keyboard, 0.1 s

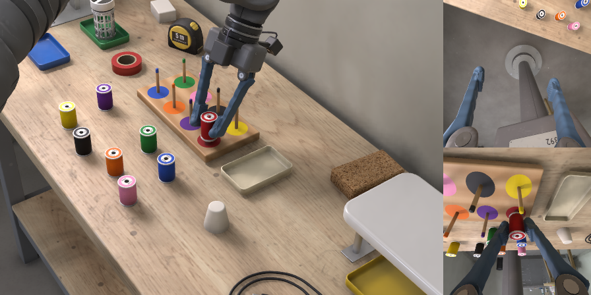R -13 805 1009, -32 89 -33, 75 2 -66, 28. L -405 544 938, 0 100 0, 68 0 -73, 124. Camera 863, 1 65 76, 100 -1 0

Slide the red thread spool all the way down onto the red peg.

R> f1 x27
